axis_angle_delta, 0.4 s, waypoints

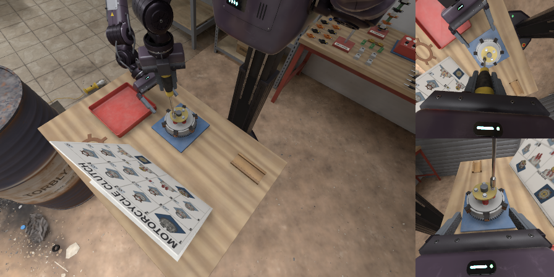R 337 -178 936, 1 84 -54, 100 -1 0, 110. L 365 -92 1111, 0 1 -100, -80 60 0, 29. Base. Camera 611 255 1539, -38 -28 -88, -65 76 4

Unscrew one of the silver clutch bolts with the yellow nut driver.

right position: 0.0 0.0 0.0
left position: -0.2 0.1 0.0; rotation: 0.00 -0.01 -1.00 53.2; gripper: 0.0
base: 0.0 0.0 0.0
